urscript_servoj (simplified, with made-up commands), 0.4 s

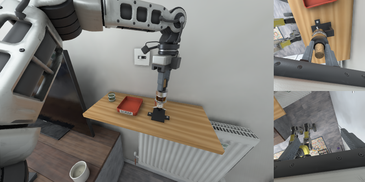R joints -4 146 18 67 142 -115 1, 341 -390 1299, 0 0 -100, 0 -100 0, 110. L joints 138 19 -126 79 -43 86 119, 468 110 1115, 0 0 -100, 97 -25 0, 29. Torso joints 369. Base. Head 28 28. Camera 120 43 1270, 78 42 -47, 47 -88 0
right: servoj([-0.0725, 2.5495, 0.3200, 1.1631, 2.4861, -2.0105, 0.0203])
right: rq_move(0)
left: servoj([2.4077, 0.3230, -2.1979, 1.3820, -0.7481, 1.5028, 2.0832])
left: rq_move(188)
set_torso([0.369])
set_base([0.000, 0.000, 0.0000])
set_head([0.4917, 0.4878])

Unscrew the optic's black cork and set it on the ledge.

right: servoj([-0.0716, 2.5482, 0.3195, 1.1660, 2.4859, -2.0087, 0.0214])
left: servoj([2.4370, 0.3023, -2.2507, 1.3845, -0.7048, 1.4760, 2.4913])
left: rq_move(255)
set_base([0.000, 0.000, -0.0001])
set_head([0.4888, 0.4876])
